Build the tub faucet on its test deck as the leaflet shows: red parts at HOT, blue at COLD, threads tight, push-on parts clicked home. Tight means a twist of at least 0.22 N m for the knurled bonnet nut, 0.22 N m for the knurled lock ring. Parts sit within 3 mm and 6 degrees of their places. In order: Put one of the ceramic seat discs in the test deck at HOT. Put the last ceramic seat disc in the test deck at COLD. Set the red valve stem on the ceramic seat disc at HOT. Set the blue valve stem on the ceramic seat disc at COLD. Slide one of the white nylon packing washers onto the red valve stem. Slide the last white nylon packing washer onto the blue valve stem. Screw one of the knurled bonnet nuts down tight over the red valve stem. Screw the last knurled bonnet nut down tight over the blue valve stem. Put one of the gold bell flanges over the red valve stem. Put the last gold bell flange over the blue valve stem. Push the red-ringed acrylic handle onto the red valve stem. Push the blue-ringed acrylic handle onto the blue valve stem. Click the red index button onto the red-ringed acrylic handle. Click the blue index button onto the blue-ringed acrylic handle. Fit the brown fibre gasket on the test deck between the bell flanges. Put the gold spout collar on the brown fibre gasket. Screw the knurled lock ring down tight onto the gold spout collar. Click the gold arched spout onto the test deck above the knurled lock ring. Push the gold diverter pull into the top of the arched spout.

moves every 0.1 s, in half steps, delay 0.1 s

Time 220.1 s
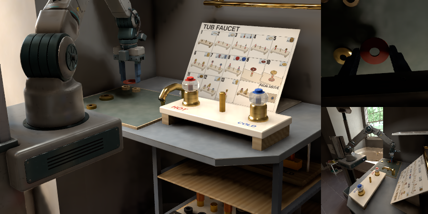C518 R472607664500600501587500450054e449496597

R553458409499508502500
R553458409499508502500
R553456409498506499500
R551456408498506499500
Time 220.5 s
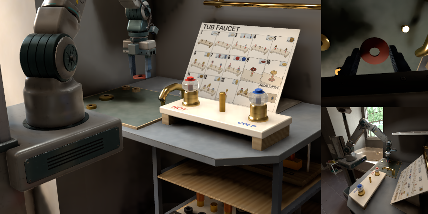C518 R483598646500600501584500446054e453484583

R551456408500506500500
R554456408500508500500
R556458409500508500500
R557462410497506500500
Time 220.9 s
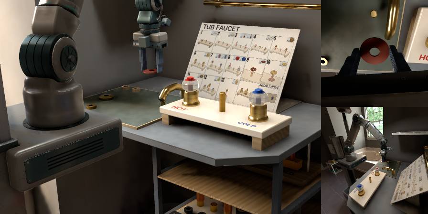C518 R493589627500600501581500441054e455475570

R559466411497506500500
R567470413500508500500
R573478415500508500500
R580488420500508500500
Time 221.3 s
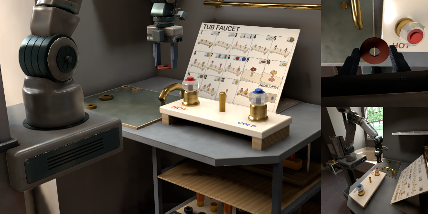C518 R506583609500600501578500438054e457471559

R585500429498508499500
R593512438498508499500
R597522446500508500500
R595528452500508500500
